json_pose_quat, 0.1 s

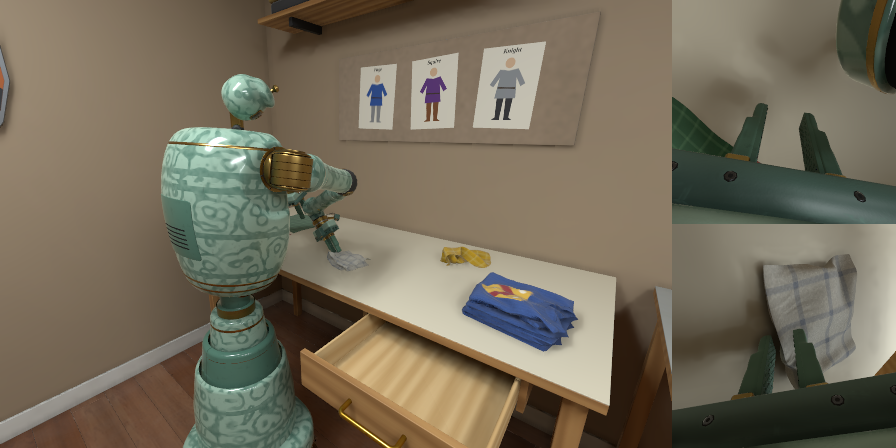R 443 -67 827, 0 -62 -79, -1 -79 62, 20. L 481 158 940, 34 -16 -93, -91 -31 -27, 34. Base. Camera -503 -886 1320, 72 63 -29, 65 -76 -1
{"right": {"position": [0.443, -0.067, 0.827], "rotation": [0.325, 0.946, -0.003, 0.000], "gripper": 0.020}, "left": {"position": [0.481, 0.158, 0.940], "rotation": [0.035, -0.788, 0.586, -0.187], "gripper": 0.034}, "base": [0.000, 0.000, 0.000]}

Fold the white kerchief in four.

{"right": {"position": [0.443, -0.052, 0.844], "rotation": [0.299, 0.954, 0.012, -0.004], "gripper": 0.023}, "left": {"position": [0.481, 0.159, 0.940]}}
